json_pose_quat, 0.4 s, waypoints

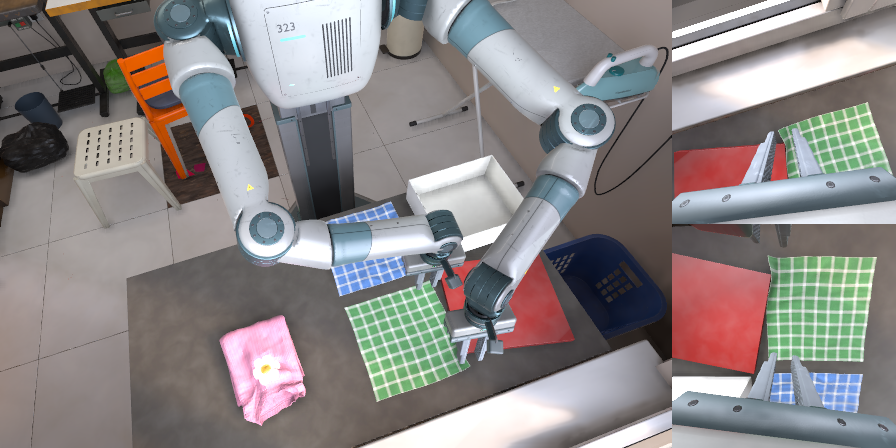R 516 137 106, -2 2 -100, -12 -99 -2, 27. L 711 164 106, 23 -2 -97, -11 -99 0, 30. Base. Camera 865 -131 1048, -53 9 -85, 27 96 -7
{"right": {"position": [0.516, 0.137, 0.106], "rotation": [0.009, -0.998, 0.058, 0.009], "gripper": 0.027}, "left": {"position": [0.711, 0.164, 0.106], "rotation": [0.004, 0.992, -0.057, 0.116], "gripper": 0.030}, "base": [0.000, 0.000, 0.000]}

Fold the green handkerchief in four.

{"right": {"position": [0.494, 0.164, 0.093], "rotation": [0.000, -1.000, -0.014, 0.002]}, "left": {"position": [0.713, 0.171, 0.093], "rotation": [-0.003, 0.993, 0.012, 0.121]}}
